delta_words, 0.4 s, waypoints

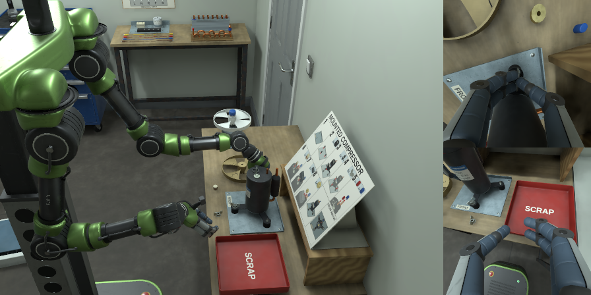R -30 1035 975, 66 71 24, 34 0 -94, 23, tips 0 -20 145, 12 19 147, -12 19 147. L 172 1138 1293, 13 99 -4, 95 -14 -28, 0, tips 0 7 145, 12 -7 146, -12 -7 146. Base. Camera 2017, 0 59 81, 100 -1 0

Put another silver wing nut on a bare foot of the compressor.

R right 0t500500500i500500500m500499500 L away 2 tipaway 0 open 4t500504500i500496500m500496500 B500500500
